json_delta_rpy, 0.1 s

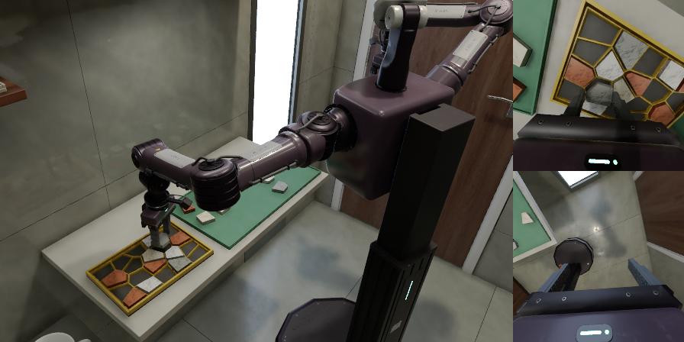R 355 -365 313, 0 0 -100, 0 -100 0, 110. L 315 556 50, 0 0 -100, -59 81 0, 50. Base. Camera -572 862 908, 67 -48 -56, -56 -82 3

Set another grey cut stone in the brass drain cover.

{"left": {"position": {"x": 1.0, "y": -1.2, "z": -0.1}, "grip": 0.38}}
